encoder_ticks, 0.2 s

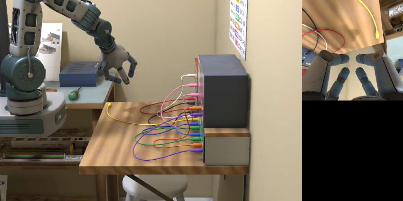R joints 75 -111 2 127 -17 16 -63, 393 167 141, 27 54 -80, -38 82 42, 29, tips 0 -24 157, 24 0 158, 0 24 157, -24 0 158. Torso joints 552. Base. Camera 567 -1697 604, -4 96 -29, 100 3 -2
2903,782,2075,3498,1859,2226,1333,29,0,-24,157,24,0,158,0,24,157,-24,0,158,552,0,0,2048

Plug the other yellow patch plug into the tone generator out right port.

2870,771,2105,3519,1823,2192,1271,29,0,-24,157,24,0,158,0,24,158,-25,0,158,552,0,0,2048
